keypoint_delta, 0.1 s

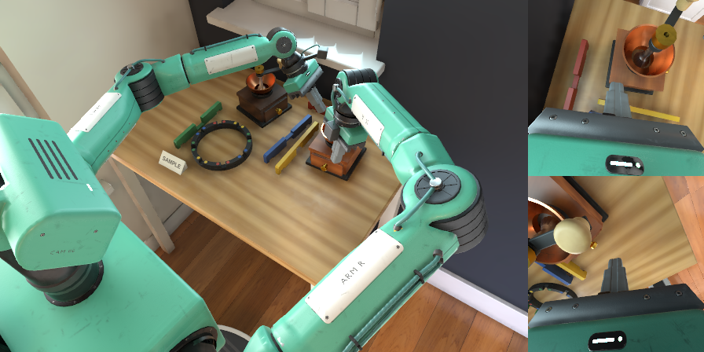R 108 778 653, -16 98 -8, 40 -1 -92, 0. L 86 787 841, 47 83 -30, -53 0 -85, 0. Base. Camera 908, -7 79 61, 100 9 0

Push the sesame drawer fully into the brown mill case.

R462522495540503520547504525 L510518494500500500500500500 B500500500
